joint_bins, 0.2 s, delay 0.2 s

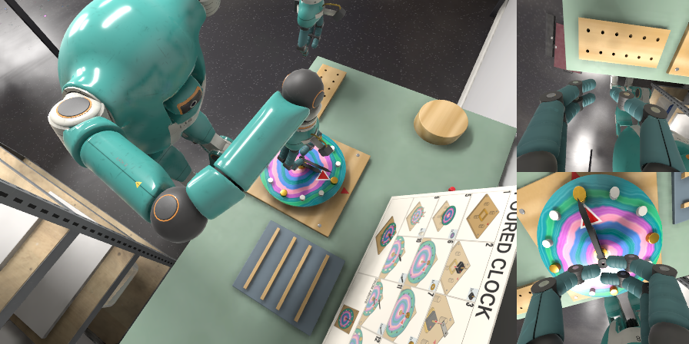R joints 115 44 -66 95 -86 100 6, 501 -40 934, 2 -3 -100, -34 -94 2, 3, tips 0 -12 129, 12 12 131, -12 3 128. L joints 95 89 -43 127 -71 101 -26, 389 265 972, 0 0 -100, -1 -100 0, 20, tips 0 19 145, 12 -18 147, -12 -18 147. Torso joints 386. Base. Camera 625 -363 1594, -27 33 -90, 89 45 -10

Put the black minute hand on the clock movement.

128 128 128 128 128 128 128 0 128 128 128 128 128 128 128 128 128 128 128 128 128 128 128 128 41 128 128 128 128 128 128 128 128 128 128 128 128 128
